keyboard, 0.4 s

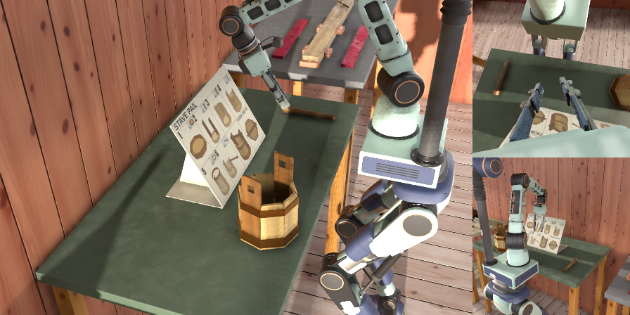R 111 812 1481, 50 87 1, 8 -4 -100, 43. Base. Camera 1856, -2 57 82, 100 3 0

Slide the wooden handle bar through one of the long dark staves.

> d19 f36 w107 k2 e7 l7
